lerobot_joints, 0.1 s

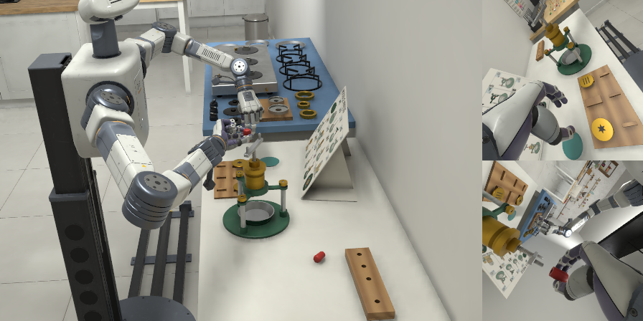R joints 62 66 -89 138 -62 -7 40, 429 -43 335, 86 50 -10, -50 86 2, 18, tips 15 29 124, 24 61 125, 7 64 126, -10 43 56, -22 41 51. L joints 77 80 -97 101 121 -52 -71, 445 356 172, 0 0 -100, -26 97 0, 46, tips 15 -17 124, 24 -77 126, 7 -77 125, -10 -40 66, -22 -39 60. Torso joints 735. Base. Camera 390 -1559 1047, 1 89 -47, 100 -4 -4
{"right_j1.pos": 62.0, "right_j2.pos": 66.3, "right_j3.pos": -89.5, "right_j4.pos": 137.8, "right_j5.pos": -61.7, "right_j6.pos": -7.3, "right_j7.pos": 40.2, "right_grip.pos": 19, "right_thumb_x.pos": 14.9, "right_thumb_y.pos": 29.2, "right_thumb_z.pos": 124.2, "right_index_x.pos": 23.6, "right_index_y.pos": 61.2, "right_index_z.pos": 125.4, "right_middle_x.pos": 6.5, "right_middle_y.pos": 63.7, "right_middle_z.pos": 125.5, "right_ring_x.pos": -10.0, "right_ring_y.pos": 43.3, "right_ring_z.pos": 55.5, "right_little_x.pos": -21.7, "right_little_y.pos": 41.2, "right_little_z.pos": 50.6, "left_j1.pos": 77.1, "left_j2.pos": 80.2, "left_j3.pos": -97.4, "left_j4.pos": 101.4, "left_j5.pos": 120.6, "left_j6.pos": -52.4, "left_j7.pos": -70.8, "left_grip.pos": 47, "left_thumb_x.pos": 15.2, "left_thumb_y.pos": -16.5, "left_thumb_z.pos": 124.2, "left_index_x.pos": 24.1, "left_index_y.pos": -76.8, "left_index_z.pos": 125.7, "left_middle_x.pos": 6.5, "left_middle_y.pos": -77.3, "left_middle_z.pos": 125.3, "left_ring_x.pos": -10.1, "left_ring_y.pos": -40.4, "left_ring_z.pos": 66.4, "left_little_x.pos": -21.5, "left_little_y.pos": -38.7, "left_little_z.pos": 59.5, "t1.pos": 734.8, "forward.pos": 0.0, "left.pos": 0.0, "turn_left.pos": 0.0}

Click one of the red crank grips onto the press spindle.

{"right_j1.pos": 52.8, "right_j2.pos": 65.1, "right_j3.pos": -81.6, "right_j4.pos": 136.2, "right_j5.pos": -69.4, "right_j6.pos": -4.5, "right_j7.pos": 44.3, "right_grip.pos": 4, "right_thumb_x.pos": 15.8, "right_thumb_y.pos": 37.8, "right_thumb_z.pos": 122.0, "right_index_x.pos": 22.9, "right_index_y.pos": 56.1, "right_index_z.pos": 124.7, "right_middle_x.pos": 6.3, "right_middle_y.pos": 59.6, "right_middle_z.pos": 124.2, "right_ring_x.pos": -10.2, "right_ring_y.pos": 42.6, "right_ring_z.pos": 55.6, "right_little_x.pos": -21.3, "right_little_y.pos": 41.2, "right_little_z.pos": 50.6, "left_j1.pos": 77.1, "left_j2.pos": 80.2, "left_j3.pos": -97.4, "left_j4.pos": 101.3, "left_j5.pos": 120.7, "left_j6.pos": -52.4, "left_j7.pos": -70.9, "left_grip.pos": 47, "left_thumb_x.pos": 15.5, "left_thumb_y.pos": -15.8, "left_thumb_z.pos": 124.1, "left_index_x.pos": 24.1, "left_index_y.pos": -76.6, "left_index_z.pos": 125.7, "left_middle_x.pos": 6.2, "left_middle_y.pos": -77.6, "left_middle_z.pos": 125.2, "left_ring_x.pos": -10.2, "left_ring_y.pos": -40.5, "left_ring_z.pos": 66.4, "left_little_x.pos": -21.3, "left_little_y.pos": -38.7, "left_little_z.pos": 59.6, "t1.pos": 735.0, "forward.pos": 0.1, "left.pos": -0.1, "turn_left.pos": 0.0}
